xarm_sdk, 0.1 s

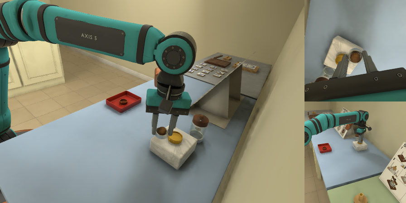R 688 479 115, 0 -1 -100, -58 -82 1, 37. Camera 942 210 423, -65 56 -51, 60 79 10
arm.set_servo_cartesian([688.3, 478.7, 114.9, 179.5, -0.1, -35.3])
arm.set_gripper_position(289)

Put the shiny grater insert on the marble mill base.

arm.set_servo_cartesian([693.7, 530.9, 117.9, 179.8, 0.0, -35.2])
arm.set_gripper_position(214)
